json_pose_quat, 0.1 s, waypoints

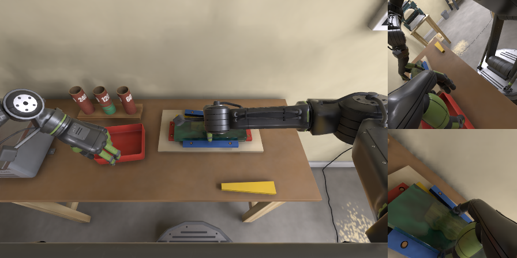R 486 -54 826, 2 -5 -100, 100 -1 2, 85, tips 14 -1 125, 23 99 126, 6 97 125, -10 43 56, -22 42 51. L 333 271 889, 1 0 -100, 18 98 0, 54, tips 15 -12 124, 23 -82 125, 6 -81 125, -10 -40 66, -22 -39 60. Base. Head 0 56. Camera 95 2 1396, 56 0 -83, 0 -100 0
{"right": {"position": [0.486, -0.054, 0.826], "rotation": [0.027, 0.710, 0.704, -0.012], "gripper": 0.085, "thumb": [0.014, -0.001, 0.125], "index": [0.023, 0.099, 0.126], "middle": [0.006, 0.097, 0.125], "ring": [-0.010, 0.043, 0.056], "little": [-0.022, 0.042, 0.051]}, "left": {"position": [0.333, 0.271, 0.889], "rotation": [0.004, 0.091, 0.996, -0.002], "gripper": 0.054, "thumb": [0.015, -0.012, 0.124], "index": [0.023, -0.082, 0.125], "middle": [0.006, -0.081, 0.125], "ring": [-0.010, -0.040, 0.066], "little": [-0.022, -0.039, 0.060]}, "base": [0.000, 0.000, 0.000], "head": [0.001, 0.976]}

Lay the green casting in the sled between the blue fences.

{"right": {"position": [0.486, -0.055, 0.821], "rotation": [0.015, 0.710, 0.704, 0.000], "gripper": 0.070, "thumb": [0.015, 0.036, 0.122], "index": [0.022, 0.084, 0.129], "middle": [0.006, 0.075, 0.123], "ring": [-0.010, 0.043, 0.055]}, "left": {"position": [0.332, 0.271, 0.889], "rotation": [0.004, 0.088, 0.996, -0.002], "ring": [-0.010, -0.040, 0.065], "little": [-0.021, -0.039, 0.060]}, "head": [0.016, 0.972]}
